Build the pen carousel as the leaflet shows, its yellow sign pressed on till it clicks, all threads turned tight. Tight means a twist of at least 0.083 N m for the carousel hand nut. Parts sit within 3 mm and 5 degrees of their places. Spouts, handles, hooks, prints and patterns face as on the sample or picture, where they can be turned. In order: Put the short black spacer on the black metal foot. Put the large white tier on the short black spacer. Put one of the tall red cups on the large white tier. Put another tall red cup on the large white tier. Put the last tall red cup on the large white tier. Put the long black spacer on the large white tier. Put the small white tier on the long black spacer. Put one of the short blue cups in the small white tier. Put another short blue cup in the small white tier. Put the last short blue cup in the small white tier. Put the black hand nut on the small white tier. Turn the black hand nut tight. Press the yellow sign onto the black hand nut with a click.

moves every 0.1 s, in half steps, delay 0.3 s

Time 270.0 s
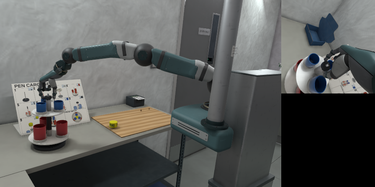C514 R392575523500600500403500524017t501525625i529568626m507544570e506516499

Rt513509500i493489497
hold
Rt512509499i493489496
Rt512510498i493489496
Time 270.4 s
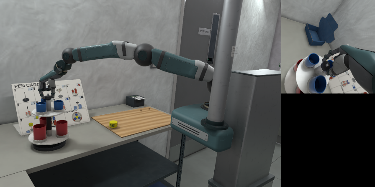C514 R392575523500600500403500524005t499533624i531562625m507544570e506516499

Rt513510497i492489495
Rt513511496i492489495
Rt513512496i493488495
Rt511514496i494487496
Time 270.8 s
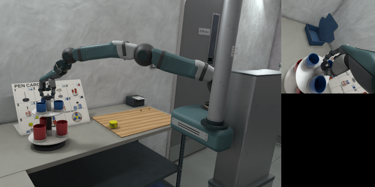C514 R392575523500600500403500524010t503530625i527564626m507544570e506516499

Rt510515496i496486496
Rt504500500i496500500
Rt501497499i498502500
Rt500496499i499504499
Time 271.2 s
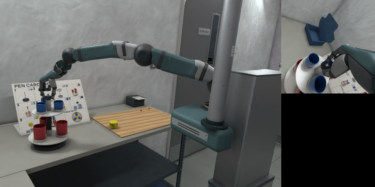C514 R392576523500600500403500524015t513527625i518568625m507544570e506516499

Rt498497499i502503499
Rt492499500i508501500
Rt485504500i514496500
Rt484508500i515492500
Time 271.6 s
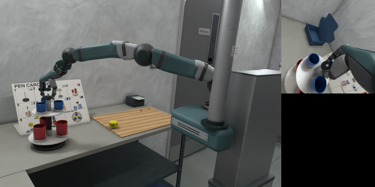C514 R392575523500600500403500524020t514523624i515571625m507544570e506516499

Rt490509500i510492500
Rt499511500i501491499
Rt508513499i494488497
Rt511514498i492486496
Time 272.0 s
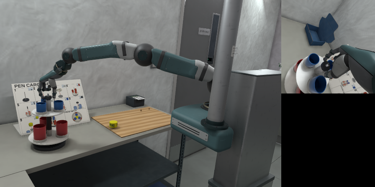C514 R392575523500600500403500524013t498527624i531566625m507544570e506516499

Rt512508499i494490497
Rt512507499i494490497
Rt512508499i493491497
Rt513509498i493490496
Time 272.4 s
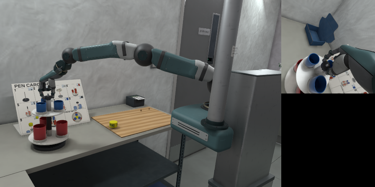C514 R392575523500600500403500524004t499534624i530561625m507544570e506516499

Rt513510497i492490496
Rt514512496i493489495
Ri493488496
Rt511514496i495487496
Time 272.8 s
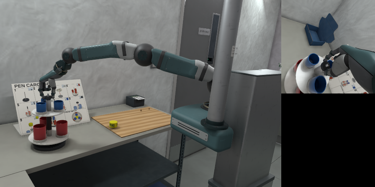C514 R392575523500600500403500524010t504530625i526564625m507544570e506516499

hold
Rt503499500i498502500
Rt500496499i499505500
Rt499496499i500505500
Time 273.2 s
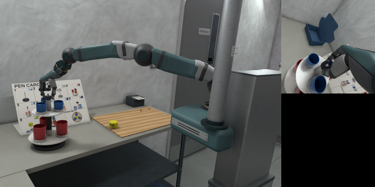C514 R392575523500600500403500524015t513526625i516567625m507544570e506516499

Rt494498500i505502500
Rt487502500i512498500
Rt484507500i516493500
Rt486509500i513492500
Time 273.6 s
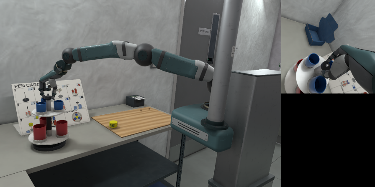C514 R392575523500600500403500524021t514523624i515572625m507544570e507516499

Rt496510500i505491499
Rt505512500i496489498
Rt511514498i492486496
Rt512509499i493489497
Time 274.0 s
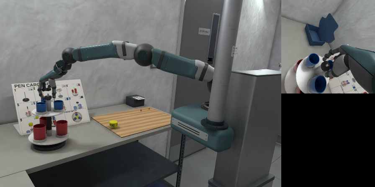C514 R392575523500600500403500524011t496529624i533565625m507544570e506516499

Rt512508499i494490497
Rt512508499i493490496
Rt513509498i493490496
Rt513510497i492490495
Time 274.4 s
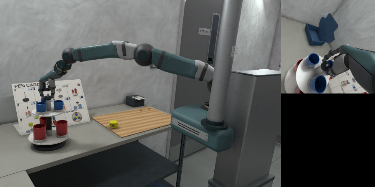C514 R392575523500600500403500524005t500533624i530561625m507544570e506516499

Rt514511497i493489496
Rt513513496i493488496
Rt512514496i494487496
Rt511515496
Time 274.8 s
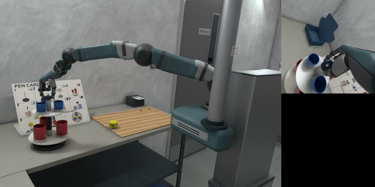C514 R392576523500600500403500524012t505528625i524565625m507544570e506516499

Rt504500499i497501499
Rt502498499i499503500
Rt501497499i500504500
Rt497498500i503503500
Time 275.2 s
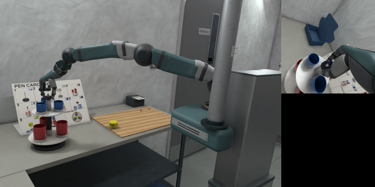C514 R392576523500600500403500524016t514525625i515568625m507544570e506516499

Rt490501500i510500500
Rt484505500i514495500
Rt485508500i515492500
Rt492509500i508491500
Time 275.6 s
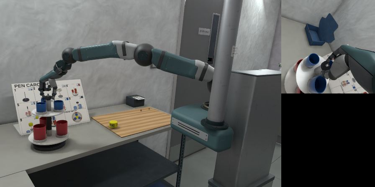C514 R392575523500600500403500524021t513522624i517572625m507544570e506516499

Rt502511500i500490499
Rt509514499i493487497
Rt511514498i492486495
Rt512509499i493489496
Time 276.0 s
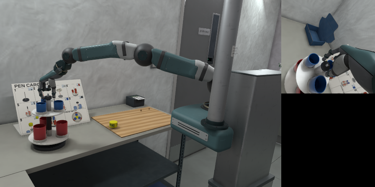C514 R392575523500600500403500524009t497530624i533563625m507544570e506516499

Rt513508499i493490496
Rt513508499i492490496
Rt513510498i492490496
Rt514511497i492489496
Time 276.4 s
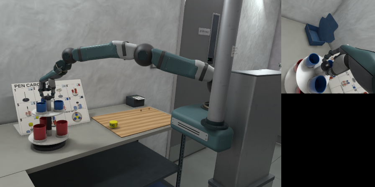C514 R392576523500600500403500524006t500532624i530562625m507544570e506516499

Rt514513496i493488495
Rt513514495i494487495
Rt512515495i496486495
Ri497485496
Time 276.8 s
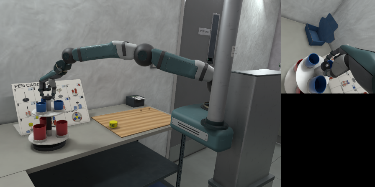C514 R392575523500600500403500524014t506527625i523567626m507544570e506516499

Rt502499500i498501500
Rt499496500i500504500
Rt497496500i502504500
Rt492499500i507501500
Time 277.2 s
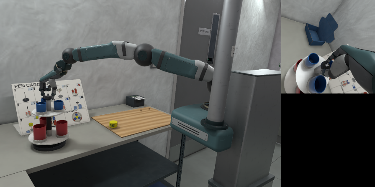C514 R392576523500600500403500524016t517526624i515568625m507544570e506516499

Rt486503500i513497500
Rt483507500i515493500
Rt488509499i511492499
Rt498510499i503491499
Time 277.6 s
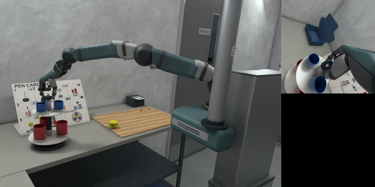C514 R392575523500600500403500524021t510522625i520572625m507544570e507516499

Rt507513499i496488498
Rt511514499i492486497
Rt512509500i493490497
hold
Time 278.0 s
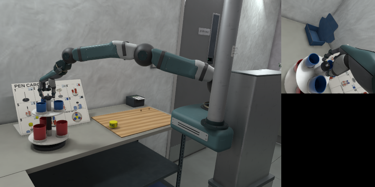C514 R392575523500600500403500524006t498532624i532562625m507544570e506516499

Rt512509498i493490496
Rt512509498i493490496
R500502500t513510497i493490496
Rt513511496i493489495
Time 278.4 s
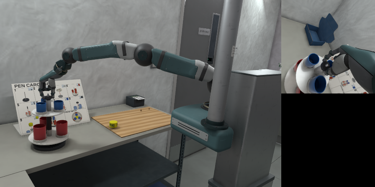C514 R392575523500600500403500524007t501532625i529562626m507544570e507516499

Rt512513496i493488496
Rt511514496i494487496
Rt509515496i496487496
Rt503499499i497501499
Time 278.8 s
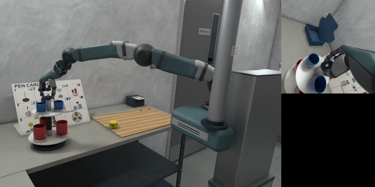C514 R392575523500600500403500524013t509528625i522566625m507544570e506516499

Rt501496499i499504500
Rt499496499i500505500
Rt495498500i504503500
Rt489501500i511499500
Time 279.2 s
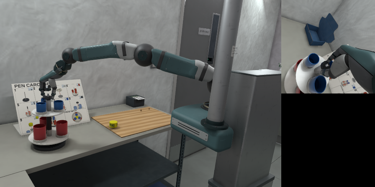C514 R392576523500600500403500524017t515525624i515569625m507544570e506516499

Rt484506500i515494500
Rt485509500i514492500
Rt493509500i506491499
Rt504512499i498489498
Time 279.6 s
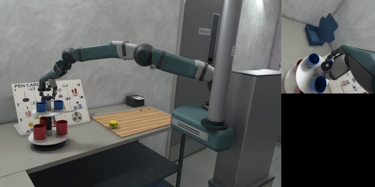C514 R392576523500600500403500524020t507523624i523571625m507544570e506516499

Rt511514499i493487497
Rt513509499i493489497
Ri494490497
Rt512508499i494490497
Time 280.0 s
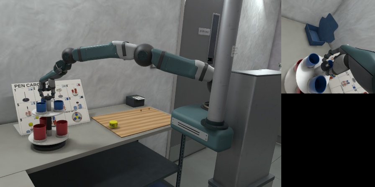C514 R392576523500600500403500524004t498534624i531561625m507544570e506516499

Rt512509498i493490496
Rt513510498i492490496
Rt513511497i492490496
Rt514512496i493489495
